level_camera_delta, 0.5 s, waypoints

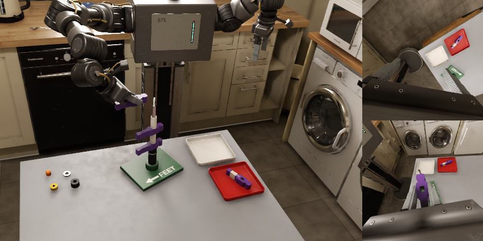R -103 687 1058, 63 64 43, 56 0 -83, 26. L 352 622 1345, 0 100 0, -44 0 -90, 110. Camera 1050, 4 58 81, 100 -7 0

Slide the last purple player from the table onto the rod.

R558492544500488500474 L501499500
